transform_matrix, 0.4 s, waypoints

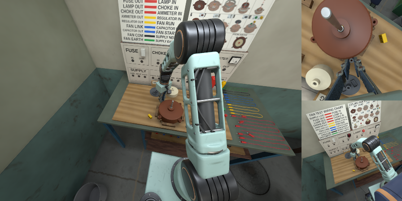R 518 159 94, 0 0 -100, -71 70 0, 17. Base. Camera -6 149 722, 61 12 -78, 19 -98 0
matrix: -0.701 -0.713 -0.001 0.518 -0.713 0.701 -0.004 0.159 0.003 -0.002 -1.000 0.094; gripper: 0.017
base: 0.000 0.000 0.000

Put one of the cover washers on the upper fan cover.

matrix: -0.701 -0.713 0.000 0.518 -0.713 0.701 -0.004 0.159 0.003 -0.002 -1.000 0.094; gripper: 0.032
